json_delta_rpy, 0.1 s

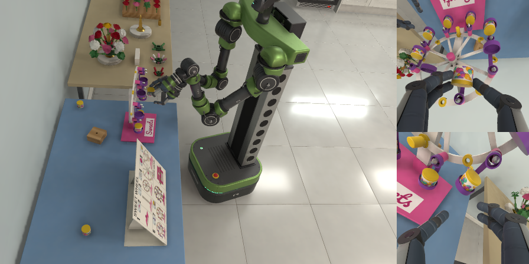R 535 -165 122, 78 -38 -49, 5 -75 66, 51, tips 0 -35 145, 12 34 146, -12 34 146. L 623 44 363, 59 -47 -66, 60 80 -5, 31, tips 0 24 144, 12 -24 146, -12 -24 146. Base. Camera 1037 1303 1495, -34 -59 -73, -92 38 13

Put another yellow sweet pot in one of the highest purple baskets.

{"right": {"position": {"x": 9.0, "y": -13.7, "z": 2.2}, "rotation": {"roll": -5.2, "pitch": 0.7, "yaw": 3.3}}, "left": {"grip": 0.13}}
